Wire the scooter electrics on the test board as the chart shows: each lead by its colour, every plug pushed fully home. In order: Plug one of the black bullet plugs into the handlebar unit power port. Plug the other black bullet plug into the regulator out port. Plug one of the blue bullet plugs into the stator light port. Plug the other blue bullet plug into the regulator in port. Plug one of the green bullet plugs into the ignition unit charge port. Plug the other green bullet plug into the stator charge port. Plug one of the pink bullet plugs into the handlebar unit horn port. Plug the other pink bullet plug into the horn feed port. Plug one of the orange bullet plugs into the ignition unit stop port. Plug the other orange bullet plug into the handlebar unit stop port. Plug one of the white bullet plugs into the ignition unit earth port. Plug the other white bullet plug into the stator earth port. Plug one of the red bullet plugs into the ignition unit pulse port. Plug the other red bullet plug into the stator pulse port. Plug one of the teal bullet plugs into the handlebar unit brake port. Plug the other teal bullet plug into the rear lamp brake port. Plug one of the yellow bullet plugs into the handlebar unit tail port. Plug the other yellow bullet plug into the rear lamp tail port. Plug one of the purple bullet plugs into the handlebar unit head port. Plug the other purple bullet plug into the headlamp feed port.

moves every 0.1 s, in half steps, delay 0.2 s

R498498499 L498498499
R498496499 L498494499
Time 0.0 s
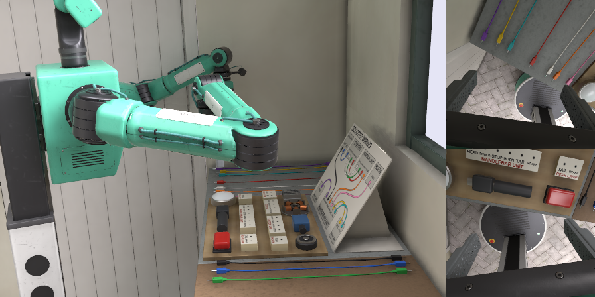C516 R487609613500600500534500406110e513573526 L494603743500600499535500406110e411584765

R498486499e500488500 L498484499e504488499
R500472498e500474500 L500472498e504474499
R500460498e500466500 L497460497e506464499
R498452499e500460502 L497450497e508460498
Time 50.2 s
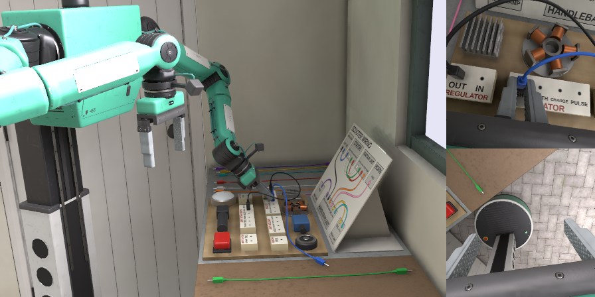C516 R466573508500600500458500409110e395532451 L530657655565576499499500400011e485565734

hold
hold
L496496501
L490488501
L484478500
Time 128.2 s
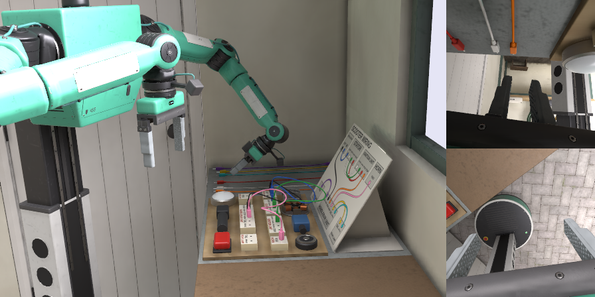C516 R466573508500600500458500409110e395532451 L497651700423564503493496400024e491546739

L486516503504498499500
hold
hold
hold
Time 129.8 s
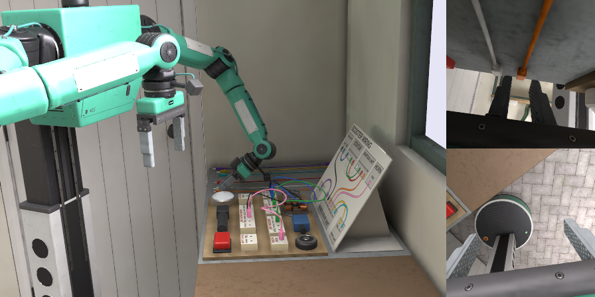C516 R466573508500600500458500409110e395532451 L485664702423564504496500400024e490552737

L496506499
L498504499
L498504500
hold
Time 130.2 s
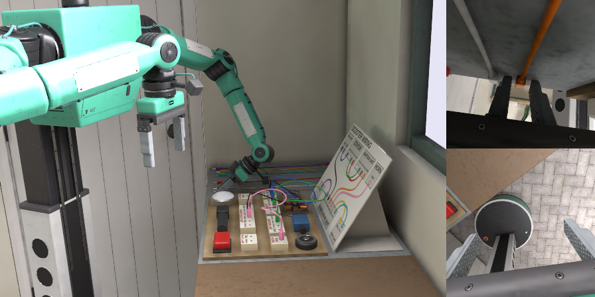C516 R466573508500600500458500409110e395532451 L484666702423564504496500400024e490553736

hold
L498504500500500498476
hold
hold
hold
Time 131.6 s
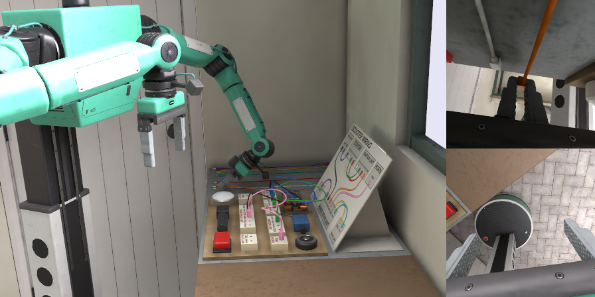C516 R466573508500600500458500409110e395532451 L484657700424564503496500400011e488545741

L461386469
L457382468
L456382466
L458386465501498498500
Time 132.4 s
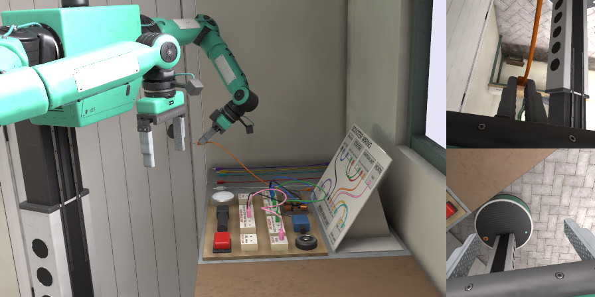C516 R466573508500600500458500409110e395532451 L471610686427569503496501400011e474519752

L550490411498500461500
L566504403497498457500
L572512399497498457500e571560453
L572516399499500455500
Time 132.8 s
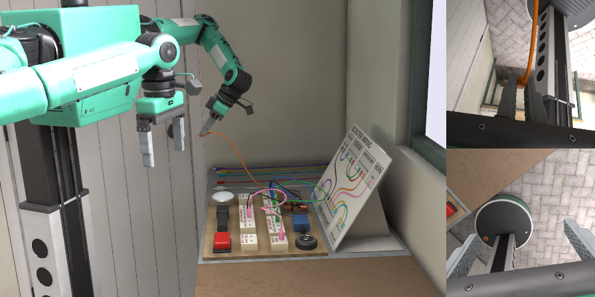C516 R466573508500600500458500409110e395532451 L477604672444583504496502400011e478523750

L573516399499500455500
L571516397499498455500
L573514399499498455500
L573516399499500455500
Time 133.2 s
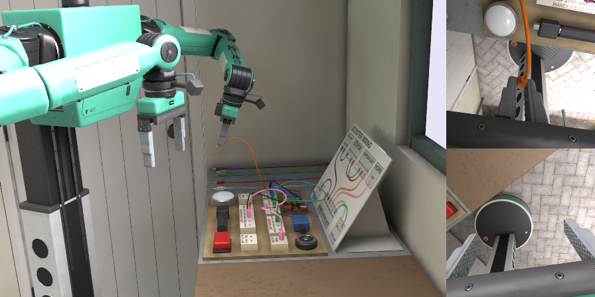C516 R466573508500600500458500409110e395532451 L495607647476597503497502400011e498540734

L572516399497500455500
L570520402497500455500e554548402
L569526406499500455500e547542401
L563542414498500453500
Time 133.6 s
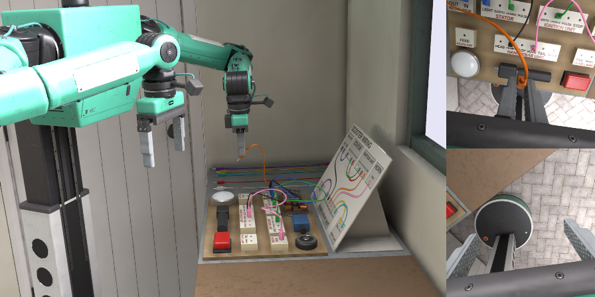C516 R466573508500600500458500409110e395532451 L511611625509600502499502400011e511552714

L553558425498500453500
L543580440499500455500
L535596452499500457500
L528600464499500463500e488558443
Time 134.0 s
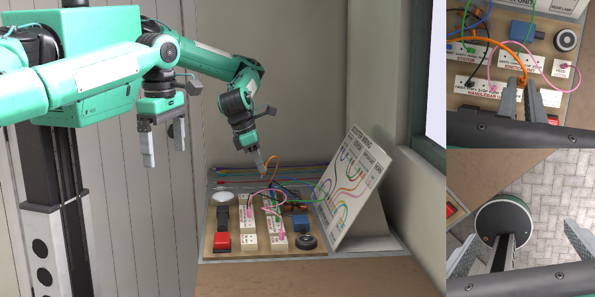C516 R466573508500600500458500409110e395532451 L524622607541591501500501400011e515564696

L520596474499500471500e486550452
L513580484499502482500e485540467
L503562495501502489500e486530479
L500540502
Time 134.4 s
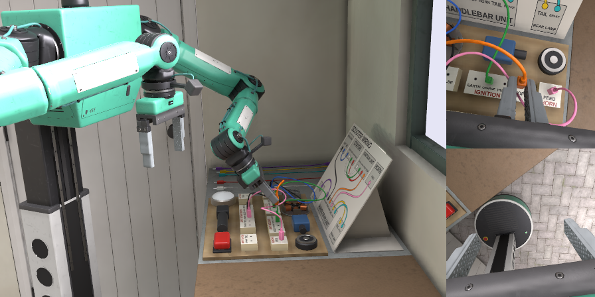C516 R466573508500600500458500409110e395532451 L530642599562579501501501400011e512575686

L497526505
L499512504
hold
hold
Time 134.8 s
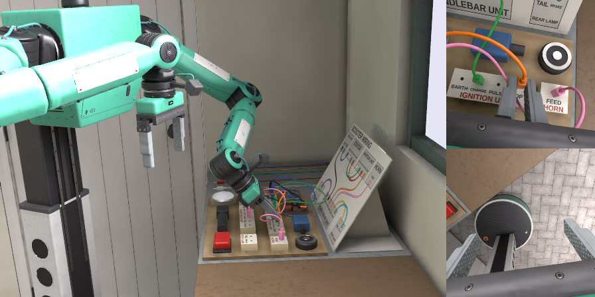C516 R466573508500600500458500409110e395532451 L530650598564577501500501400011e511577684

hold
hold
hold
L499500504
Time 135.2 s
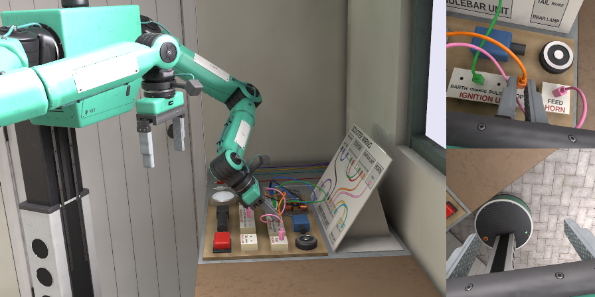C516 R466573508500600500458500409110e395532451 L530650598564577501500501400011e511577684

hold
hold
hold
L499500502
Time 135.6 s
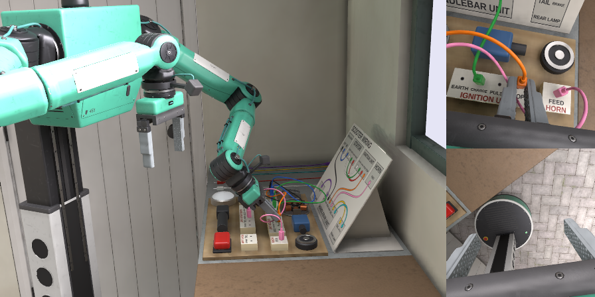C516 R466573508500600500458500409110e395532451 L530650599564577501500501400011e511577685

L499504502
L499508504
L499510502
L499510502
L499510502
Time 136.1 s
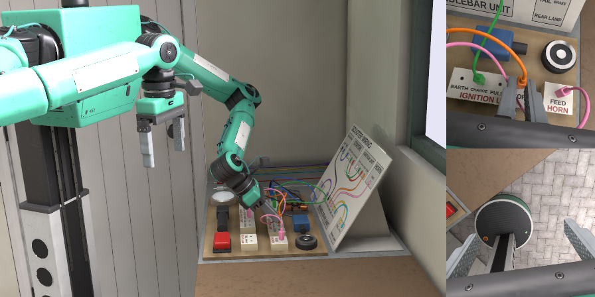C516 R466573508500600500458500409110e395532451 L531652599564577501500501400011e510578685

L499510502
L498510500
L498510500
L499512502
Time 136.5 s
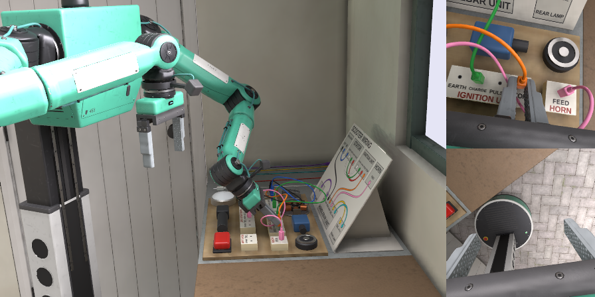C516 R466573508500600500458500409110e395532451 L530654599564577501500501400011e510579684

L499512502
L499512502
L499516504
L499518504
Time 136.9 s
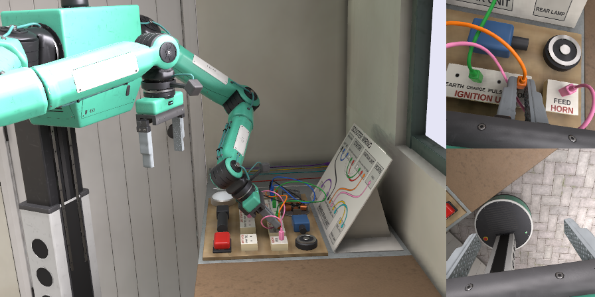C516 R466573508500600500458500409110e395532451 L530656599565576501500501400011e509580684

L499520502e500502494
L500500502500500500500e500500498
hold
hold
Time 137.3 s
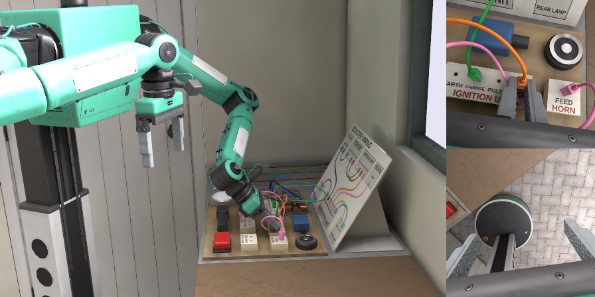C516 R466573508500600500458500409110e395532451 L530657599565576501500501400011e509580683

hold
hold
hold
L499498502500500502500
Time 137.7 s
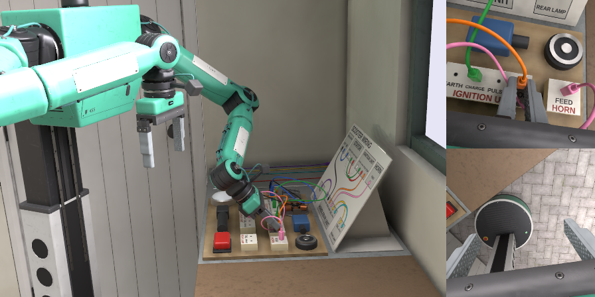C516 R466573508500600500458500409110e395532451 L530657599565576501500501400011e509580684

L499496502
hold
hold
hold
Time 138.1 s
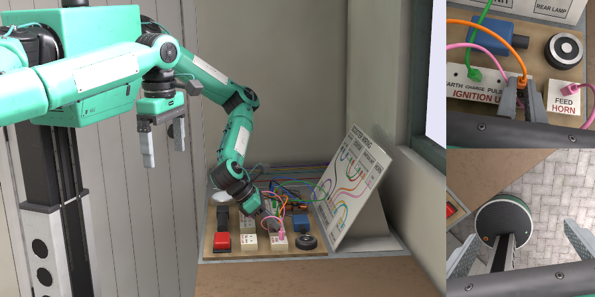C516 R466573508500600500458500409110e395532451 L530657599564577501500501400011e509580684

L499496502500500498515
L499496502500500498507
hold
hold
L497496503
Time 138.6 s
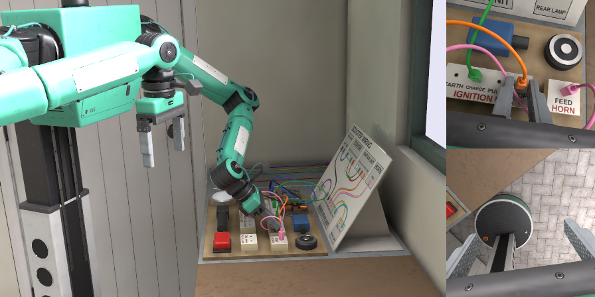C516 R466573508500600500458500409110e395532451 L530657599564576500500501400018e509580684

L492488502
L484478502
L478464503502500500500
L473448509507504502500
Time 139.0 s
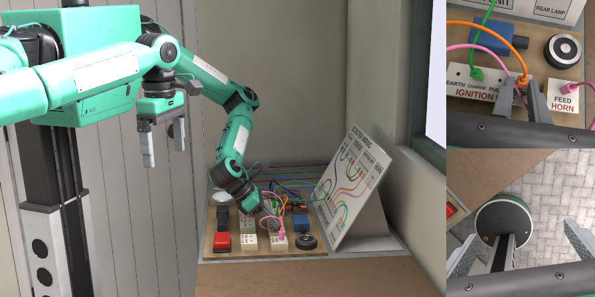C516 R466573508500600500458500409110e395532451 L529654599564576500500501400018e509580685

L476432518514512505500e520468514
L481418530522520507506e530450519
L487406540532528511500e535434524
L494400549539534515500e535424530
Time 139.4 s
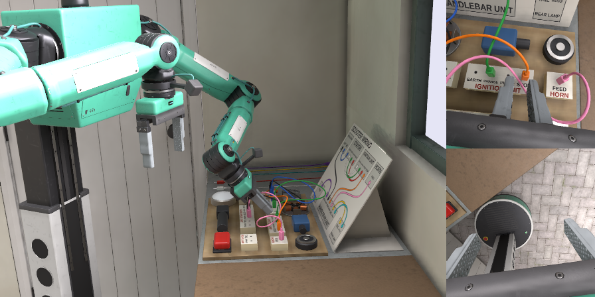C516 R466573508500600500458500409110e395532451 L524640603562578503491511401024e512573688

L498400558543538516500e530418538
L501410570544542518500e520416548
L506430581542542520500e507418562
L508454597540542521500e491424579
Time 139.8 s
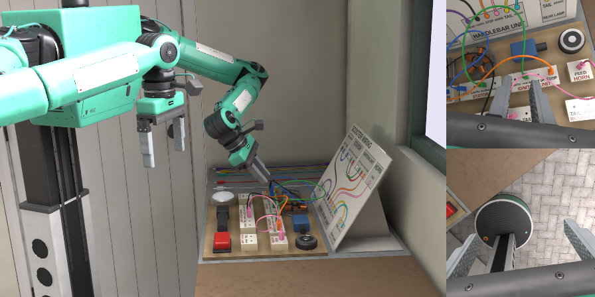C516 R466573508500600500458500409110e395532451 L523622612556582509465533412024e517561694

L511476611541544523500e477430588
L513490618539544523500e462438596
L514496620537544524500e452444595
L511502619535544524500e447450584
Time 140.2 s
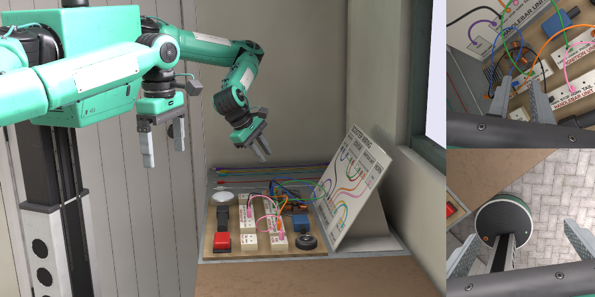C516 R466573508500600500458500409110e395532451 L526614637545587518431547446024e513541716

L510512615534544527500
L509530603534544527500
L508550589532546527500
L506572575530546530500
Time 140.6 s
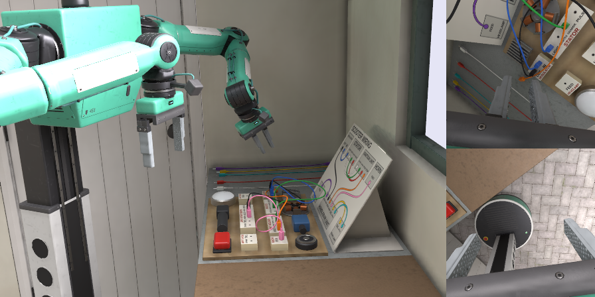C516 R466573508500600500458500409110e395532451 L529617661536590526410541484024e501532733

L506592564531546531500
L505600554526544530500
L505600552524540529500e522522474
L504590548518534524500e522522472
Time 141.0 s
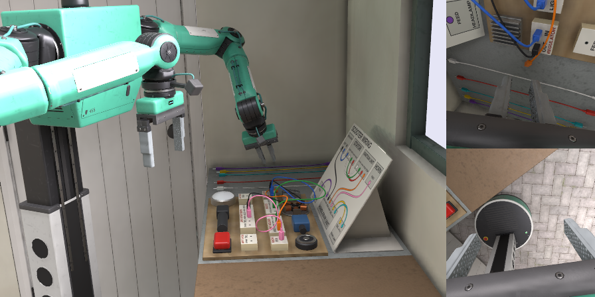C516 R466573508500600500458500409110e395532451 L530633674527590534404521519024e500534734

L506574540513526517500e517520477
L503554530507516513500
L503532520503508505500
L503514512
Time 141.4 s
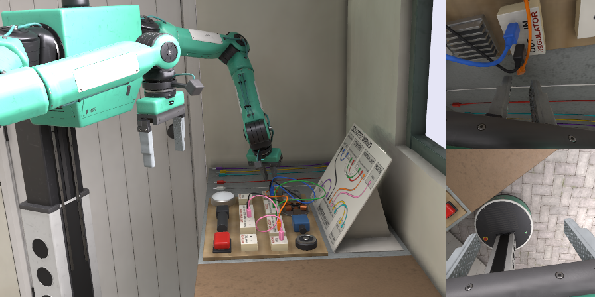C516 R466573508500600500458500409110e395532451 L532653685520590540410501543024e504539728

hold
L498498500500500500500
hold
hold
hold
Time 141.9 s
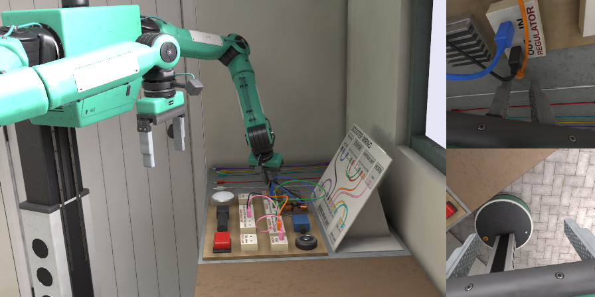C516 R466573508500600500458500409110e395532451 L533655686520590540410500544024e504540728

hold
L498498499
hold
L498498499
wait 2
L500504506499498494500
L501508514497496486500
L502514524497494478500
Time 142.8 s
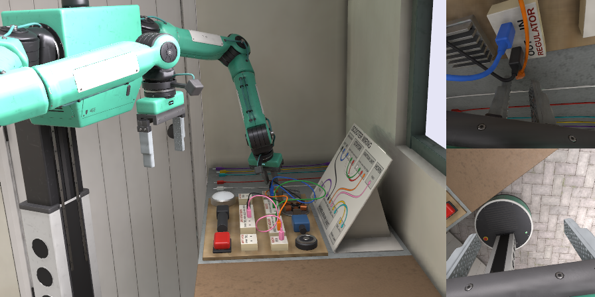C516 R466573508500600500458500409110e395532451 L533655686521589540410502543024e504540728

L505518530496494474500
L506522525495496481500
L508522516497498488500
L508518508
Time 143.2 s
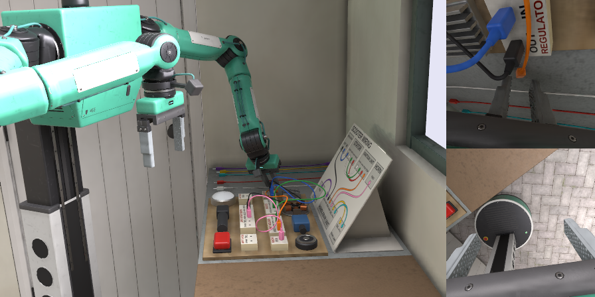C516 R466573508500600500458500409110e395532451 L534660692533586538410517539024e501542731

L505512503500500498500
hold
hold
hold
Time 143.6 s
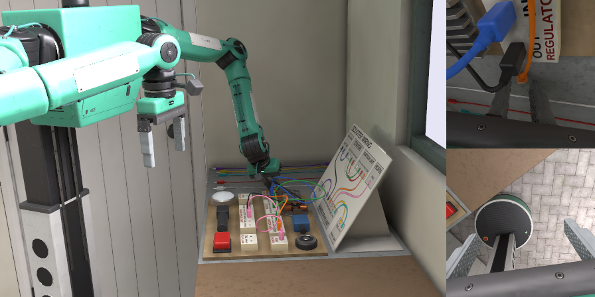C516 R466573508500600500458500409110e395532451 L536663693535586538410519539024e502544730

hold
hold
L498502499
L498504499
L500504500
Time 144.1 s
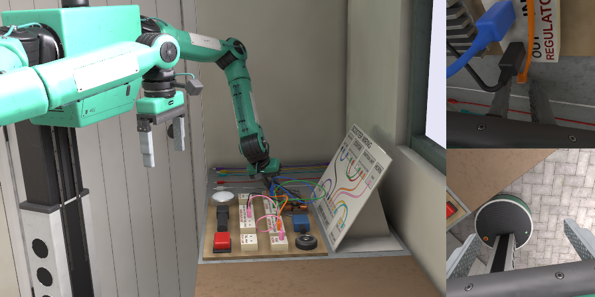C516 R466573508500600500458500409110e395532451 L536663693535586538410519539024e501543730

L500502500
hold
hold
L498498500500500500476
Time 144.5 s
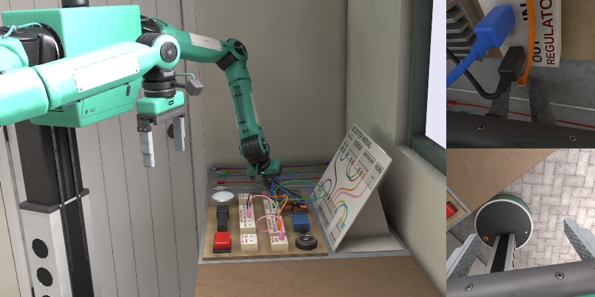C516 R466573508500600500458500409110e395532451 L536664693535586538410519539024e502544729

hold
hold
hold
hold
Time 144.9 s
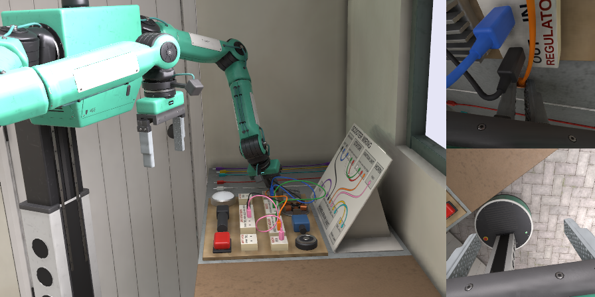C516 R466573508500600500458500409110e395532451 L536664693535586538410519539011e502544729

hold
L496490499
L495480495
L492468492495492497500
L488458486489482497500
L487448481480468495500
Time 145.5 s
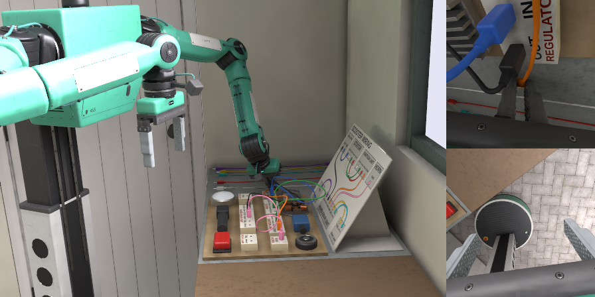C516 R466573508500600500458500409110e395532451 L535661692535586538410520538011e501542731

L486444477473456492500
L485444475467444492500
L485446473465434490500
L486446470465428492500e484474518
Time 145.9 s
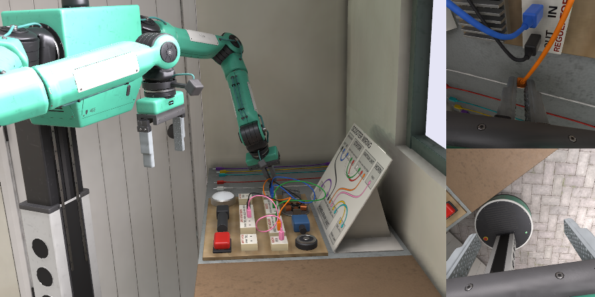C516 R466573508500600500458500409110e395532451 L533652689530589533405527515011e497538735

L486446469466426494500e484474518
L486446470467426498500e484476517
L484446471469426500500
L486446470472426503500
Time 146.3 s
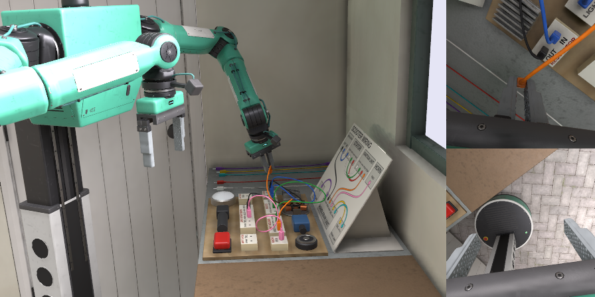C516 R466573508500600500458500409110e395532451 L530639681520596521417528451011e492532741

L484446469474424504500
L483440465477426506500
L481436457481430507500
L475442442485442508500
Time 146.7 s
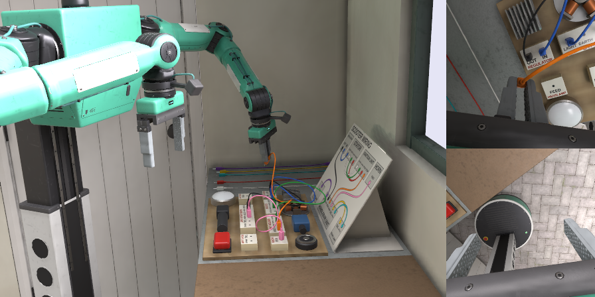C516 R466573508500600500458500409110e395532451 L528629676510599511451514414011e489529744

L467452426489456505500
L461468411491472498500
L459490401495486489500
L459520405498494474500e563540439
